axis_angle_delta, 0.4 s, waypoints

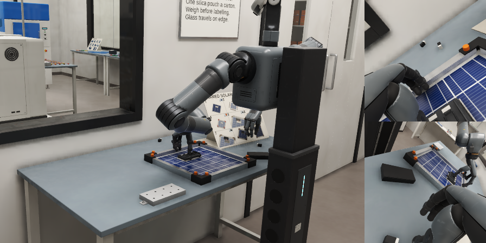R 296 -295 75, 0 0 -100, -9 100 0, 39, tips 17 19 124, 26 75 125, 6 74 125, -13 40 66. L 404 117 36, -2 -9 -100, -100 2 2, 62, tips 16 -7 123, 27 -85 125, 6 -85 125, -13 -40 67. Base. Camera -853 1375 620, 69 -68 -24, -69 -72 4

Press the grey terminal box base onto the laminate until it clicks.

right position: 0.1 0.1 0.0; rotation: -0.43 0.90 0.09 0.1; gripper: 3.9; thumb: 0.0 0.0 0.0; index: 0.0 0.0 0.0; ring: 0.0 0.0 0.0
left position: -0.2 0.2 0.3; rotation: 0.14 -0.96 0.22 1.0; gripper: 5.0; thumb: 0.1 -0.7 0.1; index: 0.0 0.4 0.0; middle: 0.0 0.5 0.0; ring: 0.0 0.0 -0.1
base: 0.0 0.0 0.0
